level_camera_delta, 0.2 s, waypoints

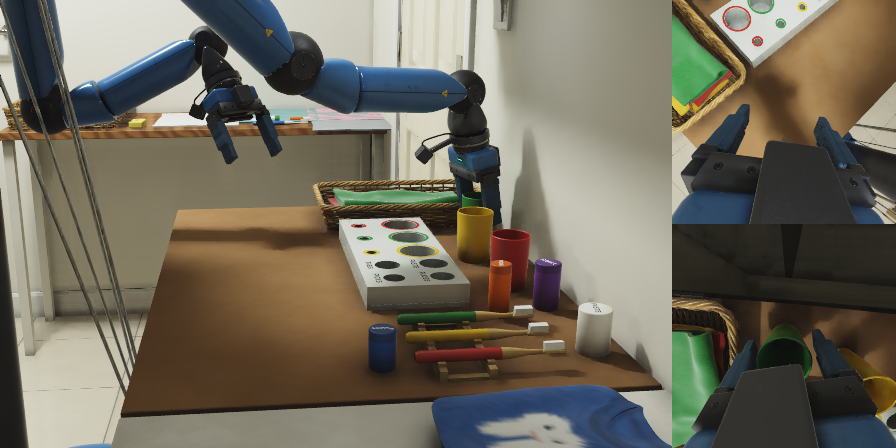R 261 392 1467, 19 98 7, 36 0 -93, 78. L -152 291 1517, 40 82 -41, -71 -1 -70, 94. Base. Camera 447, 0 27 96, 100 0 0

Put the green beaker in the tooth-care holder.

R500500500500500500495 L500500500 B500500500
